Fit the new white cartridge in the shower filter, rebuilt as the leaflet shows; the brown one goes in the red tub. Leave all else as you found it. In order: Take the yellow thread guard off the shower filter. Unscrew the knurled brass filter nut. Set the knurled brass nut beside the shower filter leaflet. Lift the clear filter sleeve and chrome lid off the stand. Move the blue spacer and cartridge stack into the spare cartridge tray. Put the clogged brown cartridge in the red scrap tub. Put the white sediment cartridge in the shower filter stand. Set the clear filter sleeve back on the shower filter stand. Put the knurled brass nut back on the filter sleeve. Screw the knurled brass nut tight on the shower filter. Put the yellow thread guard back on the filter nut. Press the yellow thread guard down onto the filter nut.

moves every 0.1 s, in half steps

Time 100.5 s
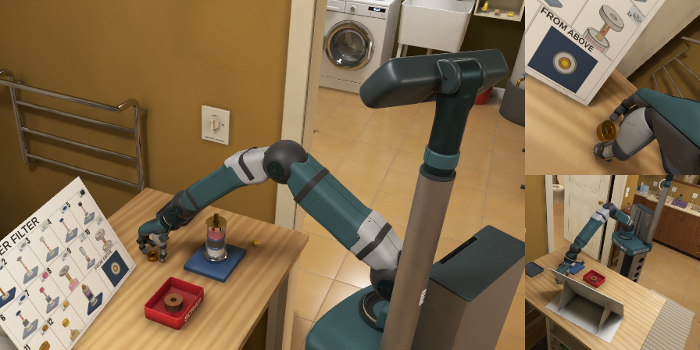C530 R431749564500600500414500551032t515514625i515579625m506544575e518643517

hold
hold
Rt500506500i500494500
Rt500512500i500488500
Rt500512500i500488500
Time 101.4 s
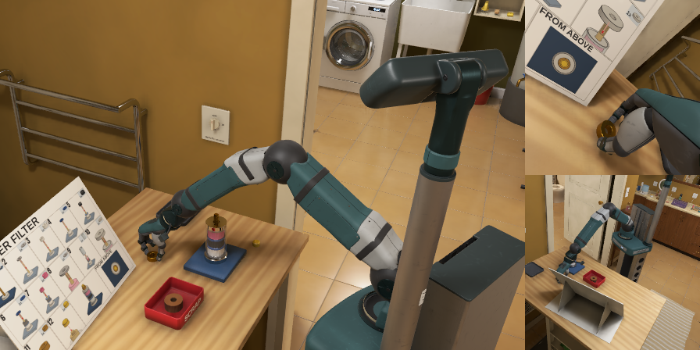C530 R431749565500600500414500551017t515525624i515569625m506544573e518643517

Rt501513497m500500497
Rm500500497
Rt501513497m500500497
Ri502488497m500500497
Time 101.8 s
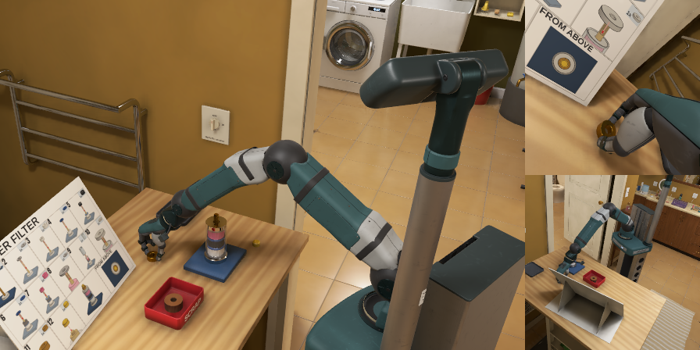C530 R431749565500600500414500551016t516525624i515568625m506544569e518643517

R502496501t500513497m500500497
R502474501
R504448500m500500497
R513418499500502500500
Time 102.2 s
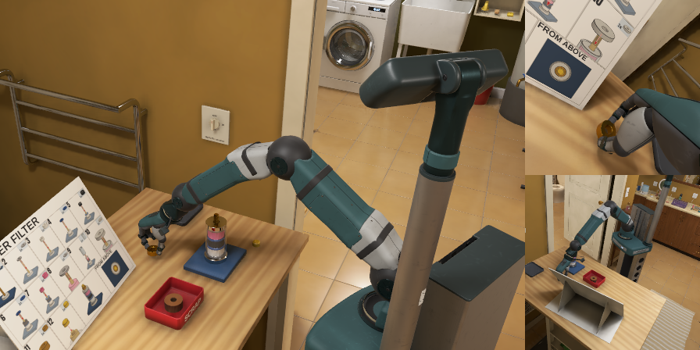C530 R431742564500600500414500551016t515525624i515568625m506544566e519640516

R528400500m500500497
R546398499500504500500
R561404499500506500500
R575414500498508499500m500501499
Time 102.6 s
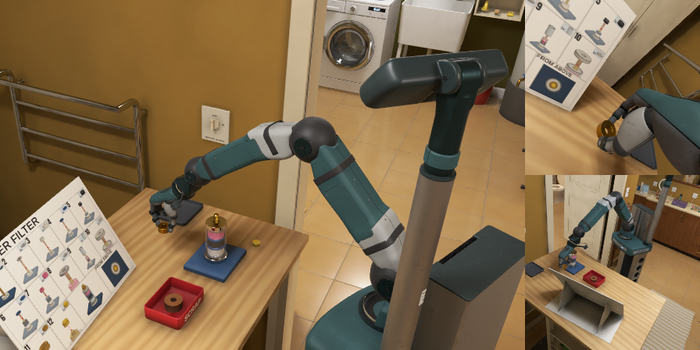C530 R442721564499600500416499554016t515525624i515568625m506544563e531626511

R585422502499508497500
R592432500499508497500
R599438501501510498500
R603446500500512500500
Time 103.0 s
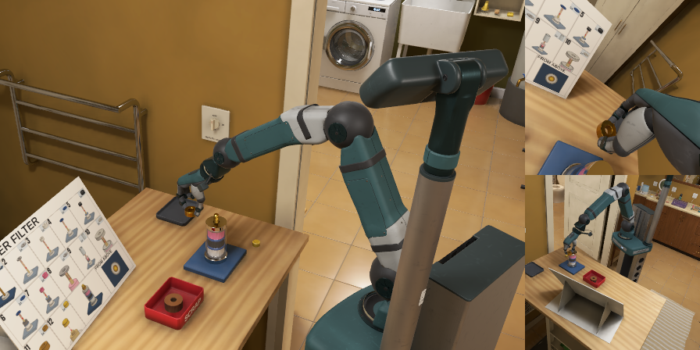C530 R461707564499600501420499560016t515525624i515568625m506545563e547613504

R601458501498512499500
R578486503499510497500
R551510503499506497500
R525514503
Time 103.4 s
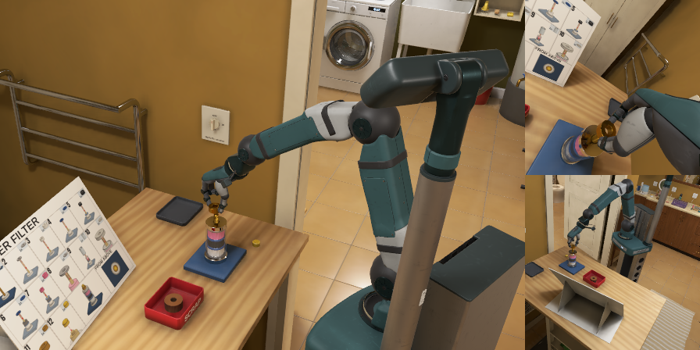C530 R476705564500600500424500565016t515525624i515568625m506545563e558608499

hold
hold
hold
R501510503
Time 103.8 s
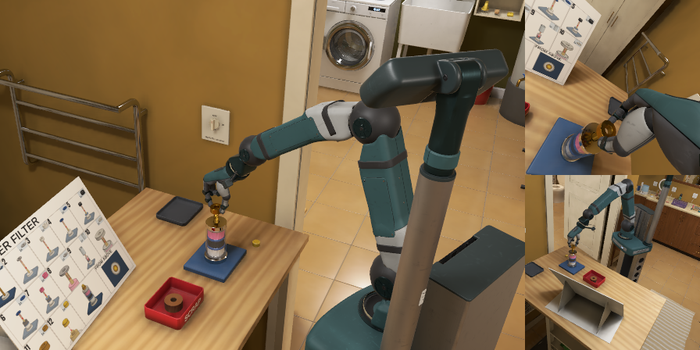C530 R476705564500600500424500565016t515525624i515568625m506545563e558608499

R502520501
R500524500
R500522500
R500520500
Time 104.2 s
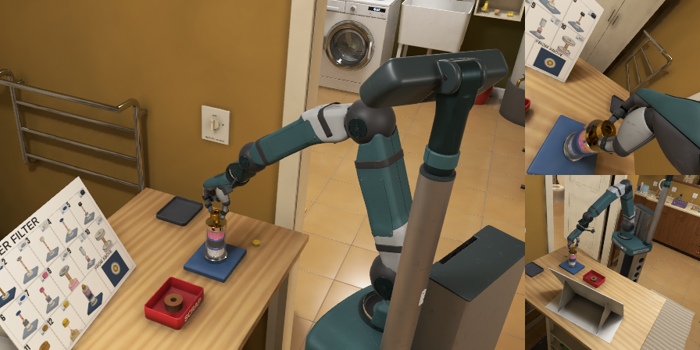C530 R476709564500600500424500565016t515525624i515568625m506545563e556609500

R500518500
R500512500
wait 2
Rt501510498i501491498
Rt500503499i500497499
Rt500499500i500501500
Rt500497500i500503500
